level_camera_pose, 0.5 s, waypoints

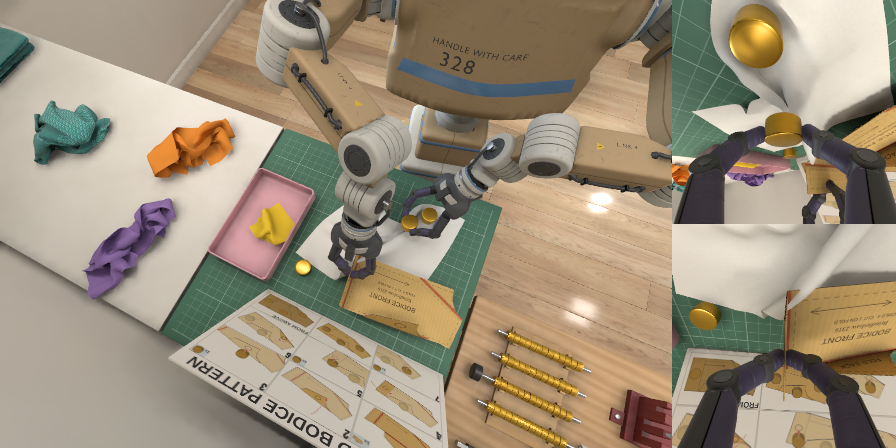R -16 642 129, -12 94 -32, 93 0 -37, 0, tips 0 -5 145, 0 7 146. L 120 679 247, -59 79 -19, 30 0 -95, 28, tips 0 22 145, 0 -22 146. Base. Camera 1522, -7 94 34, 100 7 0
R496660282488594468593500463000t500500500i500500500 L530670312441579481530500405028t500500500i500500500 B500500500

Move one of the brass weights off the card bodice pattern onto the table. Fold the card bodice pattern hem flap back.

Rt500521488i500473484 L555671299440579488520500402013t500480492i500530487
